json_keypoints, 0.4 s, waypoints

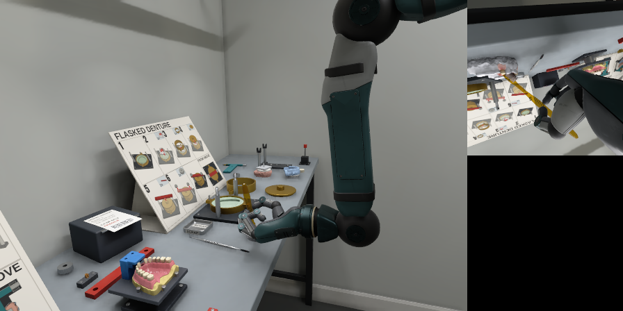R 394 458 100, 86 42 28, -25 84 -49, 2, tips 17 34 107, 18 57 108, 7 45 62. Base. Camera -243 558 364, 97 -11 -22, -13 -99 -4
{"arm": {"points": [290.9, 406.6, 65.7, 396.9, 448.3, 105.0, 391.3, 466.8, 94.2], "thumb": [17.2, 33.5, 106.6], "index": [18.4, 56.5, 108.4], "middle": [6.8, 44.7, 62.4]}, "base": [0.0, 0.0, 0.000]}

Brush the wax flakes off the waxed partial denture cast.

{"arm": {"points": [292.1, 407.1, 57.8, 397.8, 449.9, 96.5, 392.6, 466.8, 86.6], "thumb": [16.5, 39.3, 103.0], "index": [20.3, 47.3, 102.3], "middle": [6.8, 44.8, 62.7]}, "base": [0.0, 0.0, 0.001]}
